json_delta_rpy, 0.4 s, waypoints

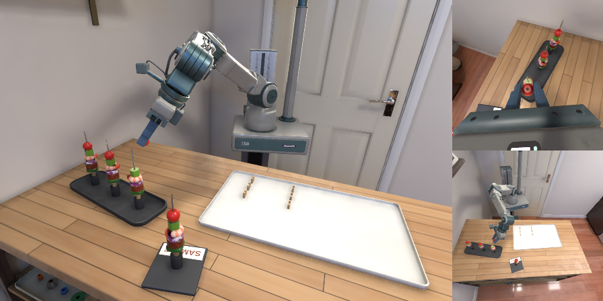R 677 -327 220, 7 -57 -82, -99 -12 -1, 26. Camera 1259 -88 471, -90 -5 -42, -7 100 3

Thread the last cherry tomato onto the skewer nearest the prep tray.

{"arm": {"position": {"x": 3.8, "y": -29.1, "z": -1.9}}}
